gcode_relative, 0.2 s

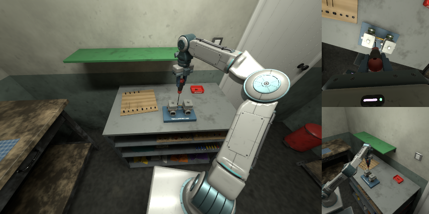R 575 114 295, -1 0 -100, 55 -83 0, 31. Camera 3 161 672, 69 9 -72, 13 -99 0

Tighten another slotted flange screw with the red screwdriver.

G91 G1 X-0.8 Y-1.0 Z-2.0 A0.0 B0.0 C0.0 S22.7
